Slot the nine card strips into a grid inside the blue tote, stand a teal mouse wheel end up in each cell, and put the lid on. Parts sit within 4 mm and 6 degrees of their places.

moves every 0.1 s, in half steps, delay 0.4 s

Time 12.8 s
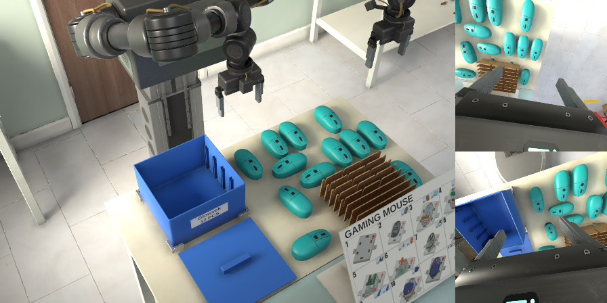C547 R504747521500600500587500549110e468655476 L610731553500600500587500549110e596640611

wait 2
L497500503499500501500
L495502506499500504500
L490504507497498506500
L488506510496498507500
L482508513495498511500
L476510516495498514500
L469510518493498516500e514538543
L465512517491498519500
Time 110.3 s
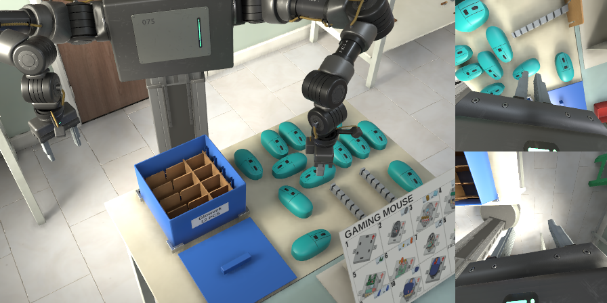C547 R388748481500600500426500432068e332662502 L563772482503600503495503400013e586677529

L632516476497456500500
L618524479497460500500
L587540483497474500500
L551548487e481558468
L521536492e484542479
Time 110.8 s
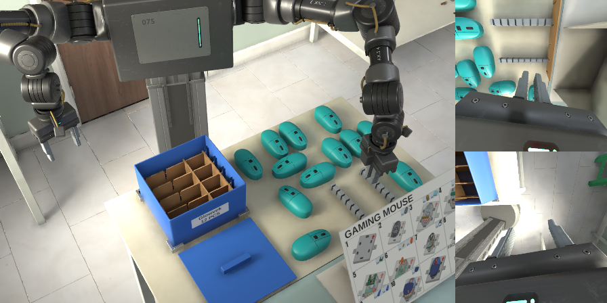C547 R388748481500600500426500432068e332662502 L598775476500600502535501406013e592685533

Le494522492
hold
hold
hold
hold
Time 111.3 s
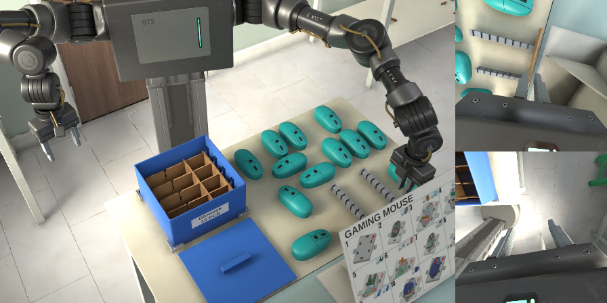C547 R388748480500600500426500432068e332662502 L617784473499600501553501415013e587697525

hold
hold
L499500499
hold
L500500500
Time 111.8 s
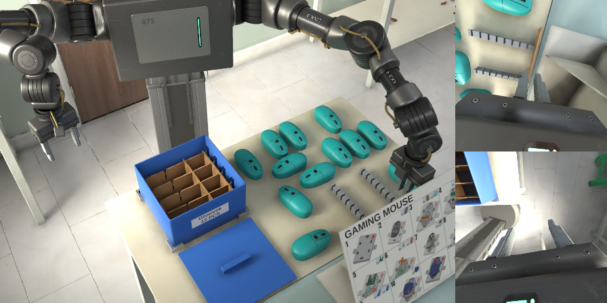C547 R387748481500600500426500432068e332662502 L617783473500600500552500415013e587698525

hold
hold
L500516500
L500534500
L500548500
L501548499
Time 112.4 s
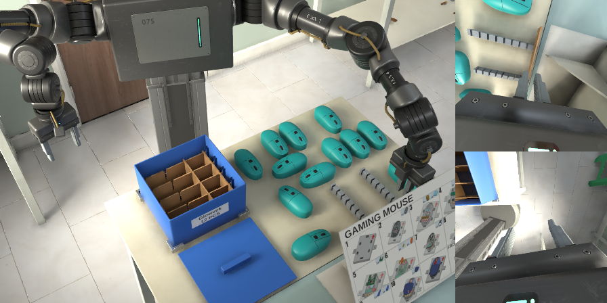C547 R387748481500600500426500432068e332662502 L617784473500600500552500415013e587698525

L500546500
L500538500
L499524501
L499512501500500500497
hold
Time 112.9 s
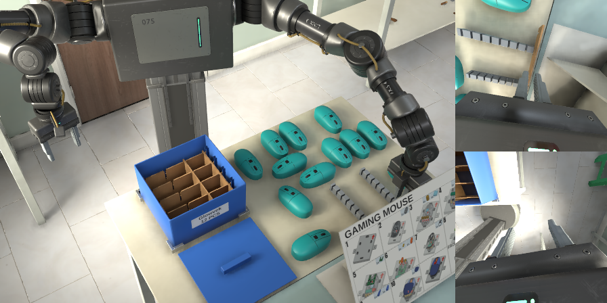C547 R387748481500600500426500432068e332662502 L617793473500600500552501415013e586703524

hold
L501500501500500500497
hold
L501500501500500500497
L500494500
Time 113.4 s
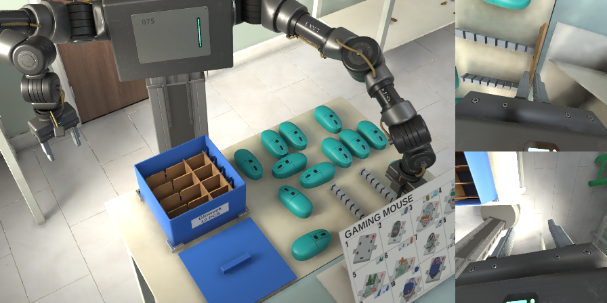C547 R387748481500600500426500432068e332662502 L617798473499600500552501415010e585707523

L500468500
L499434499
L496400499
L489378500500500500508
L470372502
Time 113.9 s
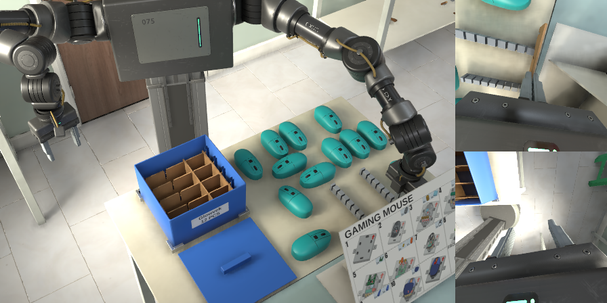C547 R387748481500600500426500432068e332662502 L617797473499600500552501415002e585707523

L446382502
L415406503e507420531
L390432506e504426531
L373462507501508501500e498442523
L364484507501520501500e490460507
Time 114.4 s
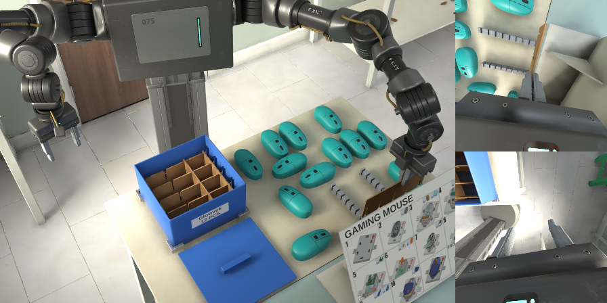C547 R387748481500600500426500432068e332662502 L613770473500600500552500415002e588691527

L362498507501530501500e484474493
L363502506501536501500
L361504504500540503500
L362504507501542501500
L362504507501542501500
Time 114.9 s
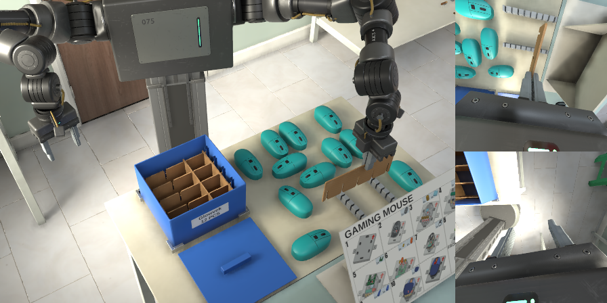C547 R387748481500600500426500432068e332662502 L584758474501600500545500411002e589675533

L362504507501542501500e445484454
L363504506500542503500
L363504506500542503500
L363504506501540501500
L362504507501540501500
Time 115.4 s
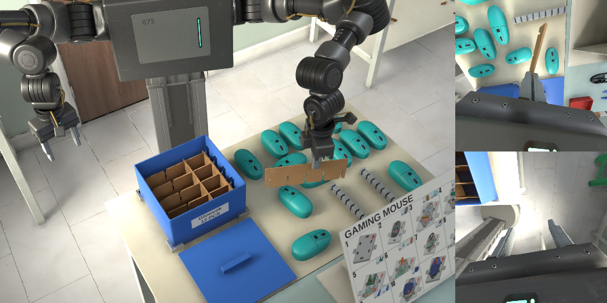C547 R387748481500600500426500432068e332662502 L550758475501600500511500401002e581672527

L363502506501542501500e406490451
L363502506500542503500e402490455
L363500506499542501500
L364502507499540501500
L364502507500540500500
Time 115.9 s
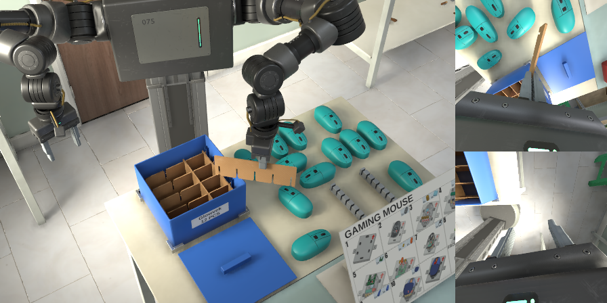C547 R387748481500600500426500432068e332662502 L516759476500600501476501403002e563670513

L369502506501540501500
L377502505500538503500e391496488
L397502505499530501500e406498494
L439500503499518501500e443498499
Le479502499
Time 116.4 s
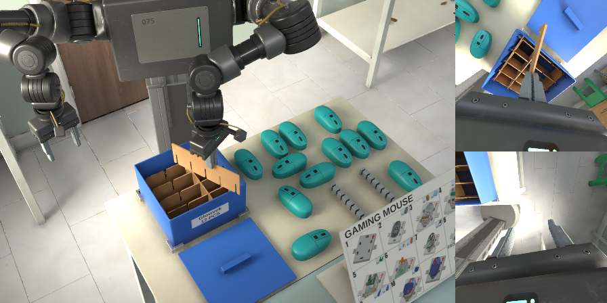C547 R387748481500600500426500432068e332662502 L481759478501600501443501418002e536668503

L500500500
L506500500500500500500
hold
hold
L497518503
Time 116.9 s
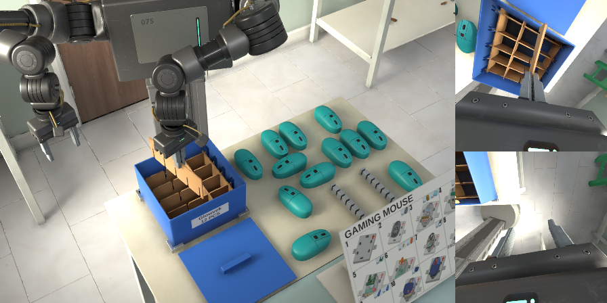C547 R387748481500600500426500432068e332662502 L463760478500600501428500430002e517668501

L500536503500502500500
L501542501500512500500
L500532497499524501500
L494526497499530501500
L494524497500528500500
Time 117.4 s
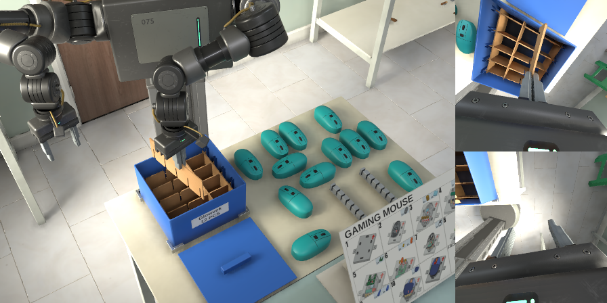C547 R387748481500600500426500432068e332662502 L463762479500600501428500430002e517669501

L496526499500518500500
L497530500
L501538501
L503544500
L501548501
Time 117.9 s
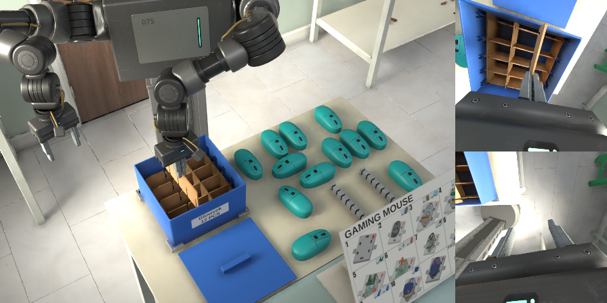C547 R387748481500600500426500432068e332662502 L463770478500600501416500446002e515674499

L499550501
L500544500
L500536500
L500530500
L501528501
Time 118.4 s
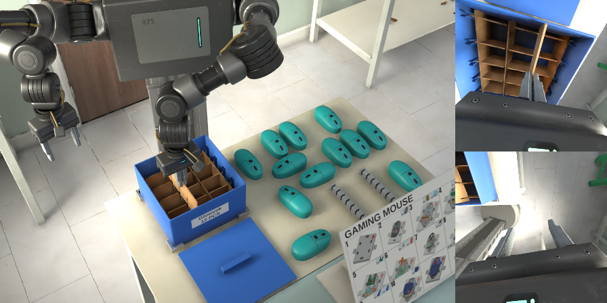C547 R387748481500600500426500432068e332662502 L463781478500600501415500447002e514681497

L501526501
L500528500
L500532500e491520497
L500534500e490516499
L500528500e490516499
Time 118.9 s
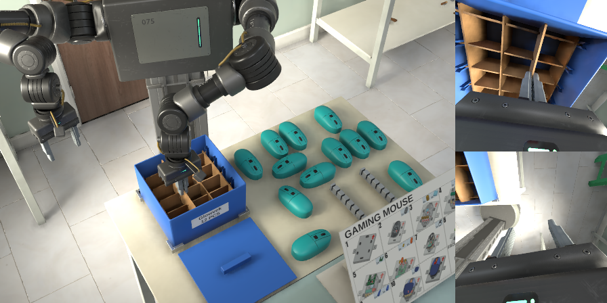C547 R387748481500600500426500432068e332662502 L463789478500600501415500447002e513688495

L501522501e496516499
Le499510499
L501504501
hold
hold
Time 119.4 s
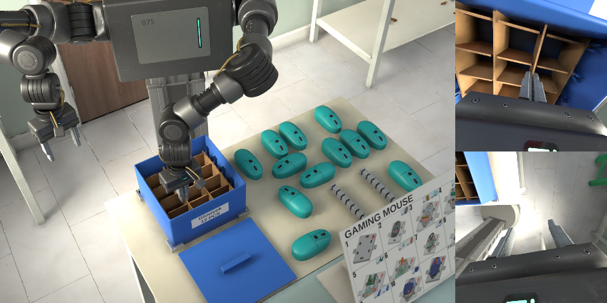C547 R387748481500600500426500432068e332662502 L463797478500600501415500447002e511693495

hold
hold
hold
L501498501
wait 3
L500500500500500500511
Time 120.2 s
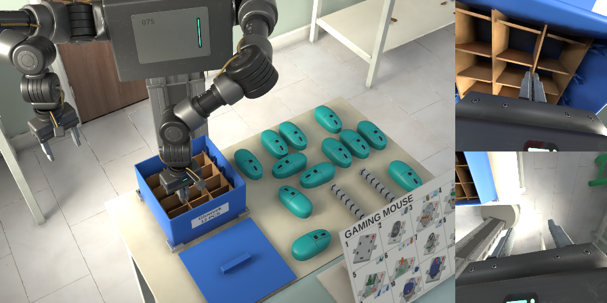C547 R387748481500600500426500432068e332662502 L463798478500600501415500447002e511694495

hold
hold
hold
R508500500 L499486501
R524500498 L499464501
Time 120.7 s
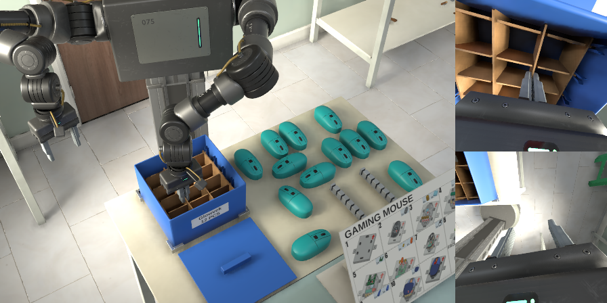C547 R387748481500600500426500432068e332662502 L463798478500600501415500447007e512694495

R542500499 L500440500
R557498498 L503426500
R561500497500506500500 L507408501500498500500
R559500495500516500500 L513388501
R555500497500526500500 L537394502500496500540
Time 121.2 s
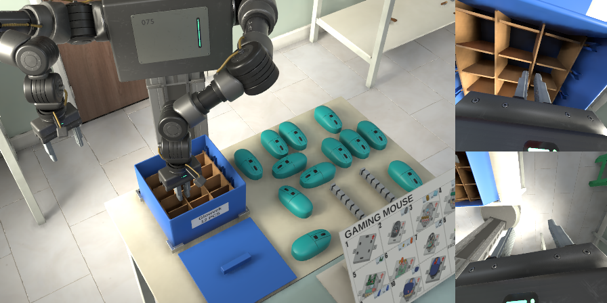C547 R390748480500600500426500432068e334661501 L463793478500600500415500447013e512692495

R551500498500532500500e547486479 L569422505501494499540
R549500497500536500500 L599458505501494499540e590458521
R549500497500536500500 L615478506500496500540e600472522
R549500497500536500500 L618490506500496500540e603484525
R548500498500536500500 L618492506501496499529e601488529
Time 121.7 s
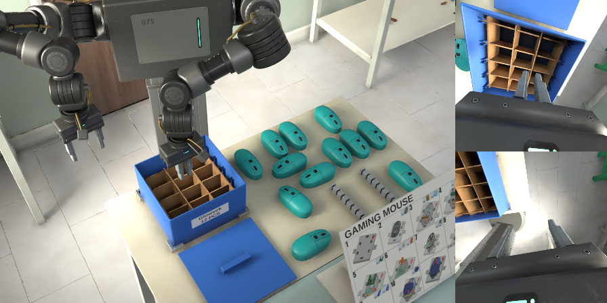C547 R404748480500600500418500442068e347659493 L468769479500600500416500446013e518675499

R547500497500536500500 L615492506501496499500e597492534
R547500497499536499500 L615490506500496500500e596492541
R548500498499536499500 L616490508500494500500e592492545
R548500498500536500500 L616490508
R549500497500536500500 L616490508501496499500
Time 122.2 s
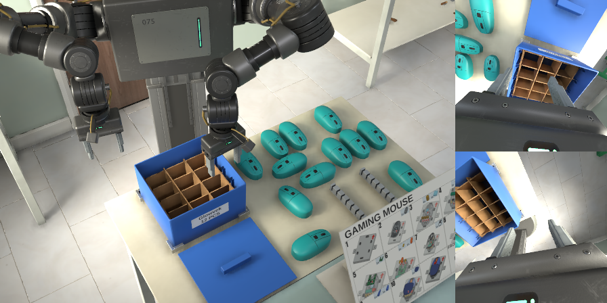C547 R417748479499600500404499471068e359656488 L496764480500600500418500442074e543668505

R547502497500536500500 L615490506501496499500
R547502497500536500500 L615498506500494500500
R547500497500536500500 L611512505500494500500e565512550
R549500497499536499500 L596540505e556536534
R549500497499536499500 L567574505e544564511
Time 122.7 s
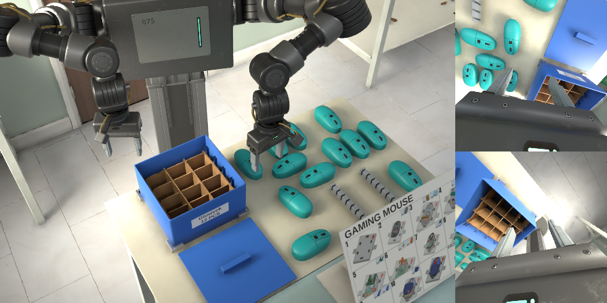C547 R429748478499600500400499503068e371656485 L526762482500600500421500439074e566667517

R547500497501536499500 L535602503500498500500
R545502496501536499500 L514612500
R542500496500534500500 L501608499
R535500497500530500500 L497596500
R525500499500520500500 L497568503499500499500
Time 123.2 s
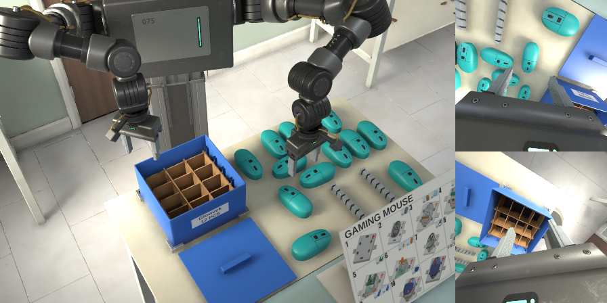C547 R441748478500600500406500534068e382657483 L548772484500600501423500437074e582674527

R513500501 L500532503
R501500501499502499500
hold
hold
hold
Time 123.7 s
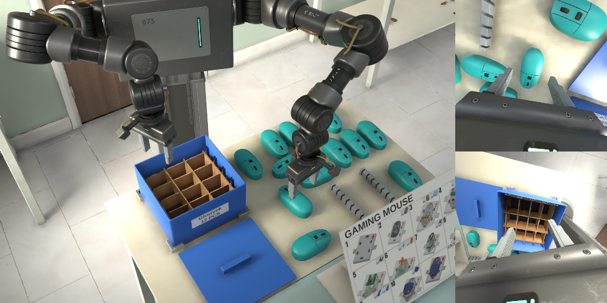C547 R450749477500600501417499556068e391659481 L549794484500600501423500436074e583691522

hold
L497528500
L493554499
R500500500 L492572500e500568492
L496572499e500572494
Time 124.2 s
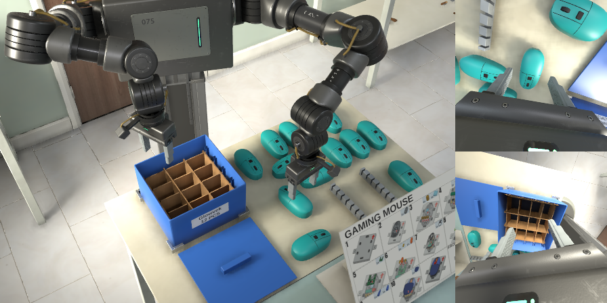C547 R450749477500600500417500557068e391659481 L549795484500600500423500436074e583692522

Re504494504 L500562503
L500544500
L500524500
hold
hold
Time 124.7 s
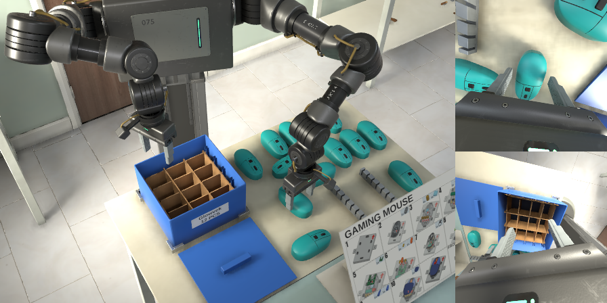C547 R450749477500600500417500556068e391659481 L548809484500600501423500436074e582703520

hold
hold
L499500501500500500460
L499498501500500500460
L499498501500500500460
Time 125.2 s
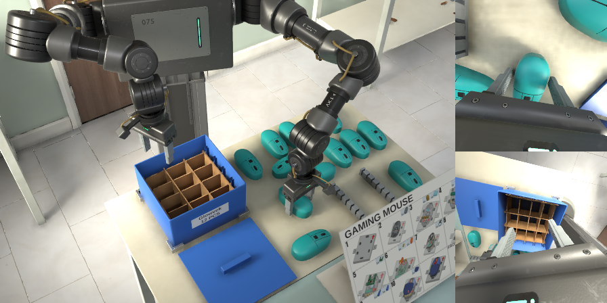C547 R450749477500600500417500556068e392658482 L548814484500600500423500436074e582708519

L500500500500500500460
L500500500500500500460
L500500500500500500490
R506498503501504496500 L500486500500500500490
R514498508502512489500 L500460500500500500490
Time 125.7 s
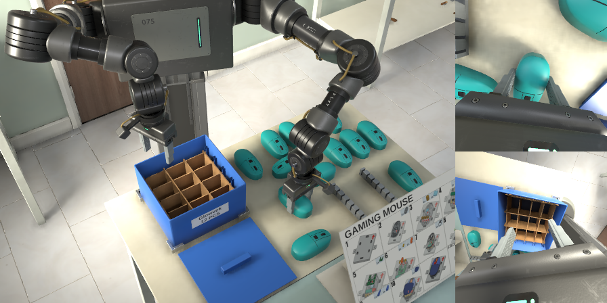C547 R450749477500600500417500556068e392658482 L548814484500600500423500436060e582708519

R525496515504520481500 L496430499499494504500
R532496522508526474500 L490408502499482513500
R538494524510530471500 L475404506499470521500
R539494526512530470500 L455410510500460530500
R542492523513530471500 L435424513503456535500e535476541
R540494521516530471500 L420438518505454538500
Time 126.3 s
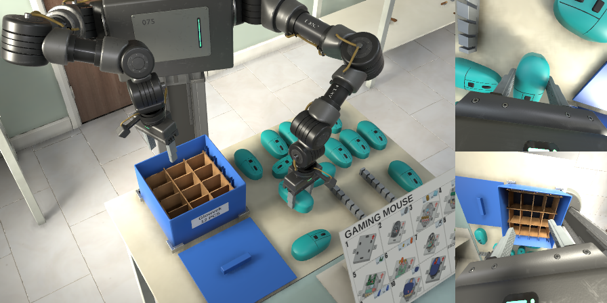C547 R454748479509600502424506564068e389660481 L548804484498600499425498434060e583703521

R539494523516528471500 L409446521508454538500
R538494524517528470500 L405452523511454538500
R539490523519528471500 L405452523513456539500
R539492523522528471500 L403452524515458539500
R539496523523524472500 L405452523517460540500
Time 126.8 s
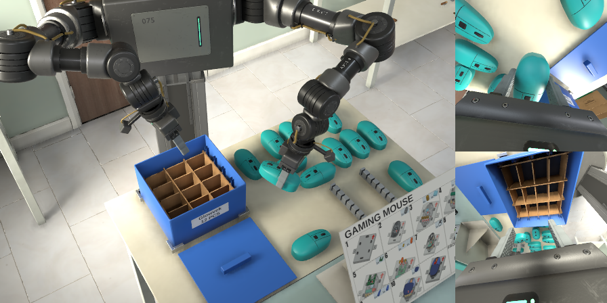C547 R463747484532594507444514582068e380668477 L536786486475597495452483414060e592696531

R539500520523524472500 L405452523520460540500e505518510
R533504515520520475500e481552494 L409454521521464539500
R526506511518516481500e486542495 L419456520521468536500
R514506505512510487500 L442468515515478528500
L472484507
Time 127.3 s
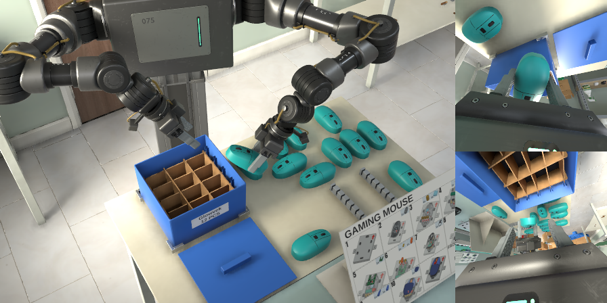C547 R474745491558580512470508595068e373680474 L509772492445583490497486401060e596700536

hold
R501500499500500500500
R500500500
hold
hold
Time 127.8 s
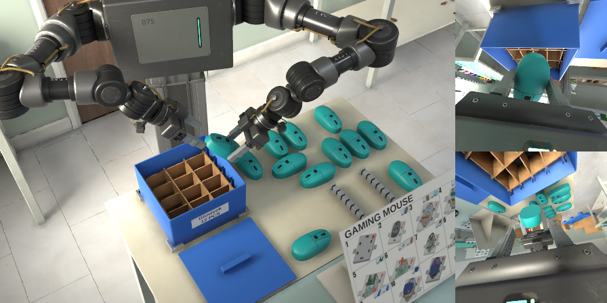C547 R478746493569571514481500598068e369689473 L495765495430571487519500402060e596704536

hold
hold
R499500501
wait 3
R516518504500500497500
R533534509501500496500
R543546510
R543540507
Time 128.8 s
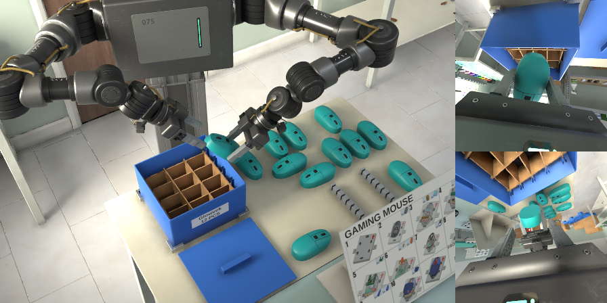C547 R478746493569571514481500598068e369690473 L495765495430571487518500402060e596704536

R530530506
R513514504500500500460
R501502501500500500460
R499500501500500500460
R500500503500500500460
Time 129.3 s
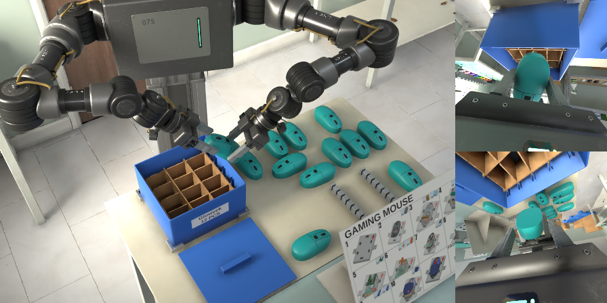C547 R487755495570570514481499598068e377697471 L495765495430571487518500402060e596704536

R501500501500500500490 L500500500500498500519
R501500501500500500490
R499500501500500500490
hold
R496496499 L501498501
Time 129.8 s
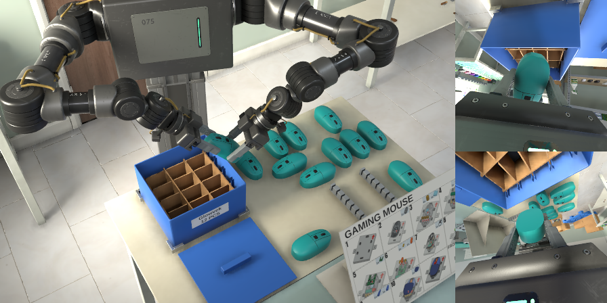C547 R488756495570570514481500598054e379698471 L495765496430571487518500402060e596704536

R480478495 L513488504
R463464490497496500500 L528478505
R460466481482482505500 L548472510501500499500
R468480476466468512500e496440507 L564478516503500494500
R476492470460458517500e516436507 L577496520507496487500
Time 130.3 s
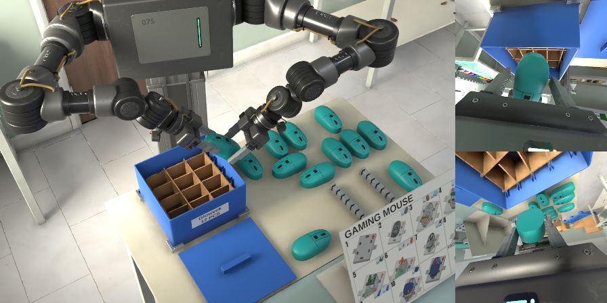C547 R487756495570570514481499598054e379698471 L495764496430571487519500402079e596704536

R483498465460456517500e523440508 L583516520509494481500
R482500464462454517500e526450508 L583528520512492476500
R478500463464452518500 L580534520513492474500
R476500464465450517500 L577534520511490474500
R481500465467448518500 L580536520511490474487
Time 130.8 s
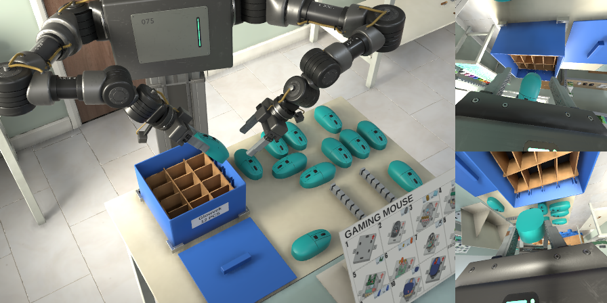C547 R479750489561578513458518589054e375687473 L510761499435575487521502402079e602700547

R481498465468448519500 L581534521511490474500
R482498464471448519500 L583536520511490474500e502490513
R479500464474446519500 L581536521509490473500
R479498464477446519500 L580534520509492473500
R478498465478444521500e547456520 L580532523509490473500
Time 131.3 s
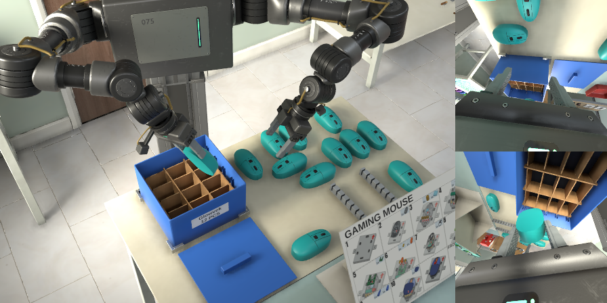C547 R474750479543590510422532554054e382675475 L530769504453588491529506405070e605698554

R481498465481444520500 L581534521509490473500
R481500465482442522500 L580538520506490473500
R481504465485442522500 L576542519506490473500
R481514468488442522500 L566550518506490473500
R481524474491444522500 L554556515505490474500
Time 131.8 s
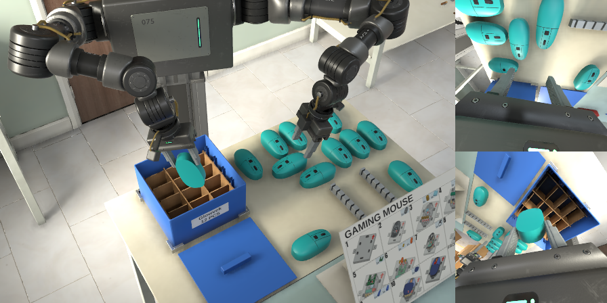C547 R468750470523597505403523504054e392665478 L551778510475597496539506408066e607697558

R487534482495458517500 L534556510504492481500e495512482
R493540490498472511500 L517546505502494489500e494512480
R496528496497486506500 L506526500
R496512499
hold
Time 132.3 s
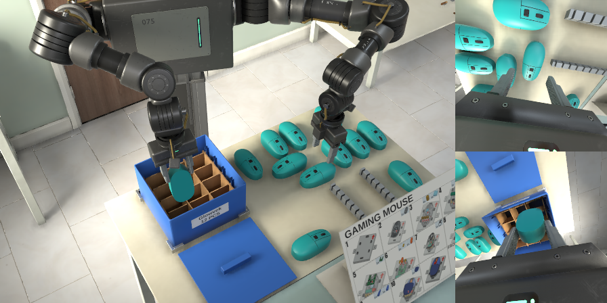C547 R464753463505600502409505459054e406659482 L567789514495600499547502412066e607700558

hold
L499500501
hold
hold
R501500499
